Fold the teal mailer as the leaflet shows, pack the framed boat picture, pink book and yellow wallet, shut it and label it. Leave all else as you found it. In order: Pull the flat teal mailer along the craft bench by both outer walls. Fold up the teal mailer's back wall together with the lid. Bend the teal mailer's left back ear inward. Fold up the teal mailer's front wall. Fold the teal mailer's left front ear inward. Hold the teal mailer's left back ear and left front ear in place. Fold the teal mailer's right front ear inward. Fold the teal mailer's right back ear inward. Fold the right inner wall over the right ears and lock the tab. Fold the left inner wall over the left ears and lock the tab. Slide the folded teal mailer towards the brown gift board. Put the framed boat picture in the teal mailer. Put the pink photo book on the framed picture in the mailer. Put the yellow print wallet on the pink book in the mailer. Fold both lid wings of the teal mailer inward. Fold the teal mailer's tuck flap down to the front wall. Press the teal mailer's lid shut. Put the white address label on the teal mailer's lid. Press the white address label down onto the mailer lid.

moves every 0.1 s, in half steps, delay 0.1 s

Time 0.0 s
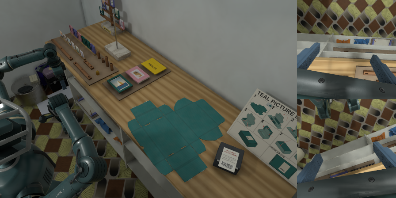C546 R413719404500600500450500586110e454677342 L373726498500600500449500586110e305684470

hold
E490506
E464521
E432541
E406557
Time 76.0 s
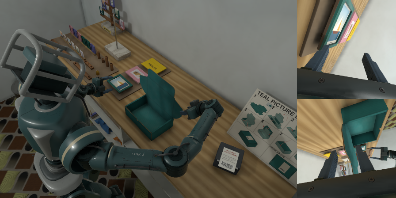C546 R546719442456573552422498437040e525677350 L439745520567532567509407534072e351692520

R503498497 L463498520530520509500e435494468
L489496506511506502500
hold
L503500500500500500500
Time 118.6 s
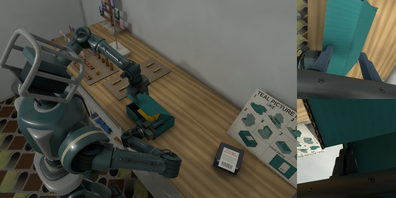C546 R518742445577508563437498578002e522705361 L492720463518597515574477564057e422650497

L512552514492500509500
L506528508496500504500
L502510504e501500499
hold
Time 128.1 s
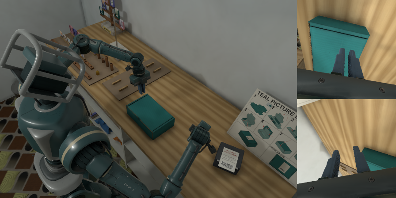C546 R562729414518574565443562446030e509718329 L490738491511598486577500564005e412669512

R555544398525498466500e423536433
R556546394524498465500
R555548390525498463500
R555548390525498463500
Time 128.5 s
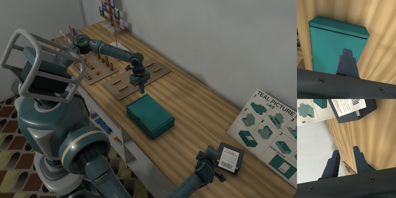C546 R573737393533553578462583459030e494725314 L490738491511599487577500564000e412669512

R553548391524498465500
R550548410523498469500
R547544446517498475500
R539536487512498484500
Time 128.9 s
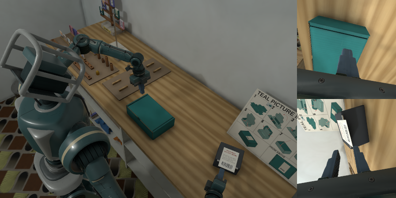C546 R584747372541530586484595475030e486736318 L490738491511599487577500564000e412669512

R529526519505500491500
R517518529
R508508518
hold
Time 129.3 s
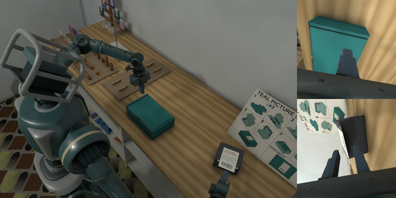C546 R589752375543524587490597478030e491738326 L490738491511599487577500564000e412669512

hold
R508500518503500500500
R517500535507500498500
R520498543508500494500e519512556
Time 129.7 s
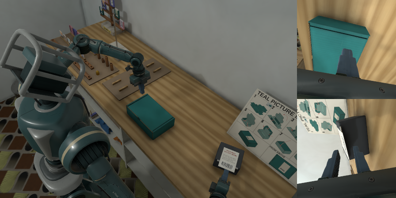C546 R590752377543522588490597480030e491738327 L490738491511599487577500564000e412669512

R519500536507500495500e518526595
R508504524e511522583
R502504510501500501470
hold
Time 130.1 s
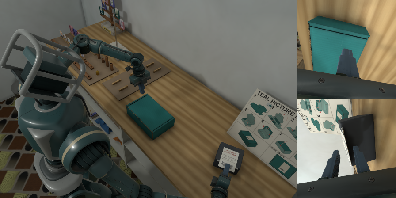C546 R593753384543518589492598484030e495742343 L490738491510599487577500564000e412669512

R500500497
hold
hold
hold
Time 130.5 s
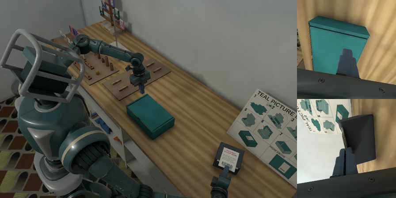C546 R593752384543518589492598484001e495742343 L490738491511599487577500564000e412669512

hold
hold
R500502500499500501500
hold
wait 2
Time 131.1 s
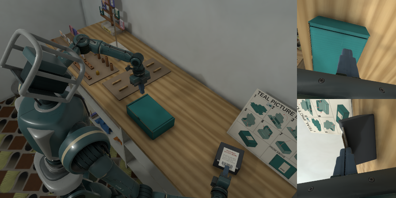C546 R593752384543518588492598484000e495742343 L490738491511599487577500564000e412669512

Re498498490
Re498496482
R499502499
R494490489e493498478
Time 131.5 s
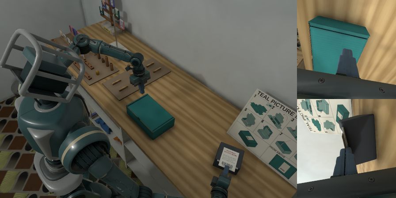C546 R593752384543518588492598484000e495741341 L490738491511599487577500564000e412669512

R489474476
R489446471
R496422480
R501412490
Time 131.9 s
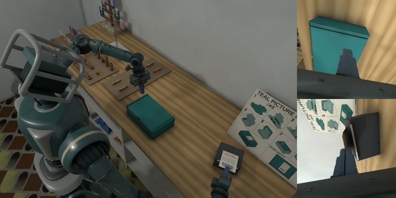C546 R592744379543518588492598484000e493741337 L490738491511599487577500564000e412669512

R496416496
R472438513501504499500
R445470534501510499500e445534483
R420496555503512500500e417550487
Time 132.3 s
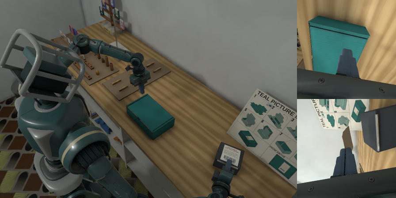C546 R588730380545518587492598484000e493739333 L490738491511599487577500564000e412669512

R404510567503514500500
R397516571501514499500
R397516571503514497500
R398516572503514497500e398540534
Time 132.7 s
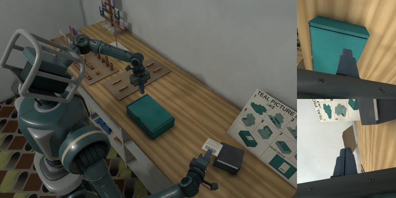C546 R568732394555517582490598486000e474750332 L490738491510599487577500564000e412669512

R400516574501514499500e397536550
R403512577501514499500e401530564
R410510580501512499500e402524578
R418506587501512499500e409512585
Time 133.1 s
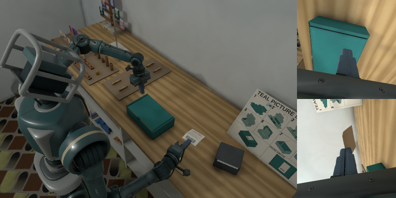C546 R547735410564515576490599488000e452758341 L490738491510599487577500564000e412669512

R431502581500510500500e431502564
R461500548
R489500515500500500500
hold
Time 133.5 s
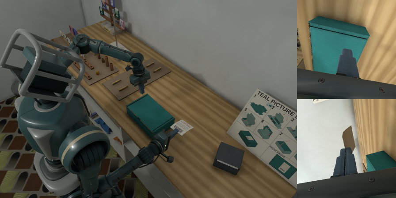C546 R536735423568515572490599489000e437759355 L490738491511599487577500564000e412669512

hold
hold
Re518500465
Re537496430
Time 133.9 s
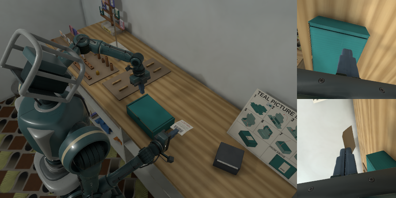C546 R536735423568515572490599489000e438759354 L490738491511599487577500564000e412669512

R500500500e547490416
Re550484418
Re552480425
Re551476433
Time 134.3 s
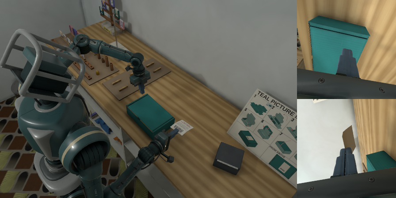C546 R536735423568515572490599489000e447757339 L490738491511599487577500564000e412669512

R499500501e551474438
Re551470444
Re552468450
R500500500500498500500e552464452
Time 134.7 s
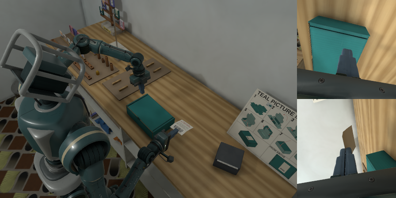C546 R536735423568515572490599489000e457752326 L490738491511599487577500564000e412669512

Re553462457
Re555458461
Re554456465
Re555454469
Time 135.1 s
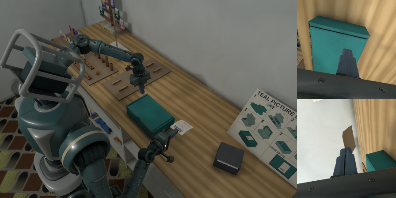C546 R536735423568515572490599489000e468744317 L490738491511599487577500564000e412669512

Re543462480
hold
hold
R499502501
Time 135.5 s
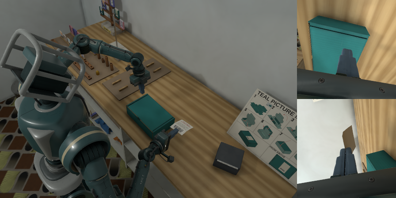C546 R536735423568514572490599489000e477737312 L490738491511599487577500564000e412669512

hold
hold
Re513490495
Re522480491
